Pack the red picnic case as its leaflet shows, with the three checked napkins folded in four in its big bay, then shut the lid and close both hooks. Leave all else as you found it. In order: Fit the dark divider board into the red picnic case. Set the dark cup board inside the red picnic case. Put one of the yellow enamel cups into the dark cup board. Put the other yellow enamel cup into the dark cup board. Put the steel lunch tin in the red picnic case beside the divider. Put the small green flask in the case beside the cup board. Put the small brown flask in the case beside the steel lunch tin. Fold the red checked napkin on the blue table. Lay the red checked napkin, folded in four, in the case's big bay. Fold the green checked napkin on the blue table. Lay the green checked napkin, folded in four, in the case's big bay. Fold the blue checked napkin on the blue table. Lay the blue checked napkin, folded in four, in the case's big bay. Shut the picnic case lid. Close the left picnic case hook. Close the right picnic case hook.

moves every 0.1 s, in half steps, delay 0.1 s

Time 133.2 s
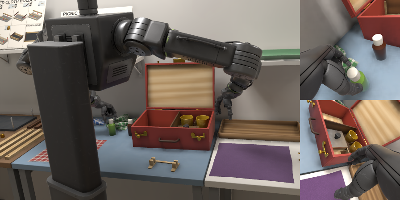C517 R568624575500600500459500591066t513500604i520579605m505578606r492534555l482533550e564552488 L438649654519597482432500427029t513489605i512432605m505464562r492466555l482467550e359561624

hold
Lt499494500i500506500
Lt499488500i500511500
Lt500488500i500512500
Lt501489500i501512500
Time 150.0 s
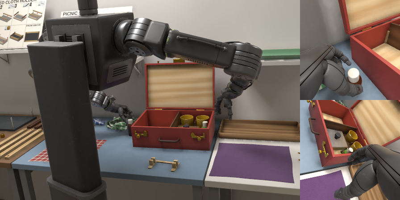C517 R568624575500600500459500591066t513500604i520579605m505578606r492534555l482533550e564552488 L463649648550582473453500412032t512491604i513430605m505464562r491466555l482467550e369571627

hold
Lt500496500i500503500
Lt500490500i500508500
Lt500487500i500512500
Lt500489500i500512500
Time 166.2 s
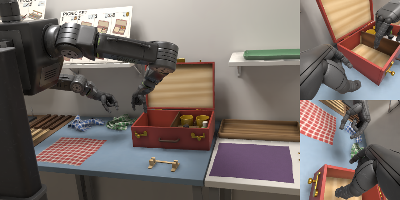C517 R477625613501600501428500569037t512505605i513574606m505537562r492534555l482533550e508552531 L444626626539585463430501428019t513483604i513438606m506464562r492466555l482467550e336573623

R417506465507488494500t500511500i500490500 L386508472523524516500
R411506463507486494500t500505500i500490500 L375510469524526518500e410468511
R410508461507486496500t500502500i500495500 L372510468526528520500e409462509
R410508461507486496500t500502500i500496500 L370510466526530520500
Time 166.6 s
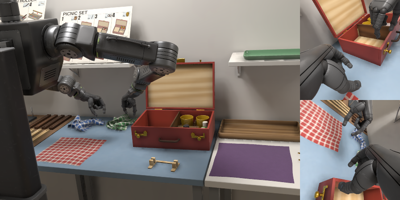C517 R464626608504600505423500564023t512514605i513564605m505537562r492534555l482533550e508552530 L426628622527592471422504438019t513483604i513438606m506464562r492466555l482467550e322569624

R410510461509486495500i500496500 L371510464527530521500
R410512461509484495500t501508498i501490498m500500498r500500498l500500499 L369512464526530520500
R409514459509484495500t500502500i500498500m501500500r500501500l501500500 L371514464528532519500
R411518459509484495500t500499500i499503500m500500501r500500501l500500501 L376518460528534517500
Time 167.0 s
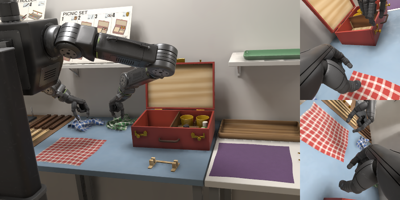C517 R451628602506599509419499558014t513520604i514557605m505536561r492534555l482533549e507555530 L406630617514597482413503451019t513483604i513438606m506464562r492466555l482467550e308564623

R413520456509486495500r500500501l500500501 L382520459529534515500
R415524456509486495500 L390524456528536511500e423476472
R417526455511486495500 L396526457529538508500e429478468
R419530455512486497500 L404528456529540506500
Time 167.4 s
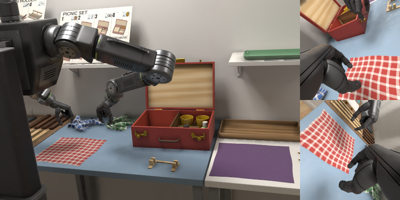C517 R438631596508599515414499552020t513517604i512562605m505536563r492534556l482533550e504562530 L388634612505600496405504469019t513483604i513438606m506464562r492466555l482467550e295561618

R420532454512484497500 L410530455528540504500
R422536453512484497500 L416532453526540503500
R422536453512484497500 L420532454525540501500
R424538453512486497500 L423532455525540501500
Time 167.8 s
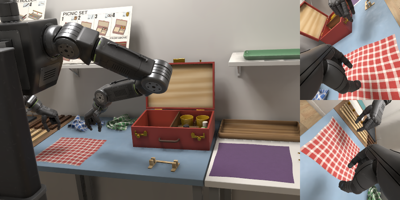C517 R426637589508597521410498544020t513517604i512562605m505536563r492534556l482533550e500570529 L375638605504599510401505491019t513483604i513438606m506464562r492466555l482467550e286559612

R424538453512486497500 L425534457527540501500
R424540453512486497500 L425534455527540501500
R426540452512486497500 L427534456527540499500
R431536455512486497500 L430532458523536500500
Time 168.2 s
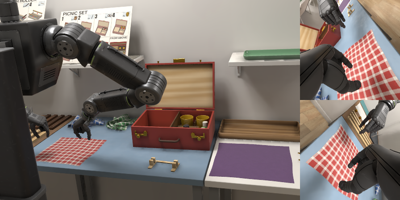C517 R415643583508596528407497537020t513517604i512562605m505536563r492534556l482533550e494579527 L364644600508597523401505513019t513483604i513438606m506464562r492466555l482467550e278558605

R437532460510488497500 L437528462521534500500
R451524468508490498500 L452522470516526499500
R466518476 L467514478513518501500
R482510487504496499500 L482508487506510500500
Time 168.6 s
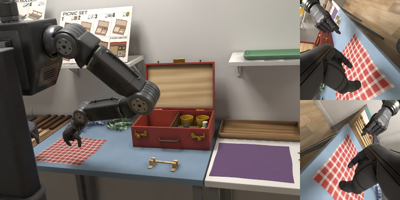C517 R406647578508594533405497532020t513517604i512562605m505536563r492534556l482533550e488585525 L355647595513594531404504528019t513483604i513438606m506464562r492466555l482467550e273557599

R492504492 L490504494
hold
hold
hold
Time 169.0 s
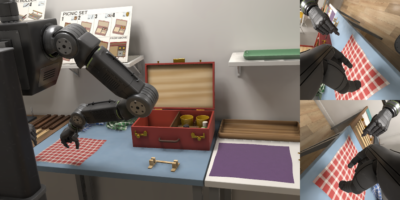C517 R405648577508594533405497531020t513517604i512562605m505536563r492534556l482533550e487586524 L354648594513594532405503530019t513483604i513438606m506464562r492466555l482467550e273557598

hold
hold
R501500498 L503500497
R503500497
L503500497
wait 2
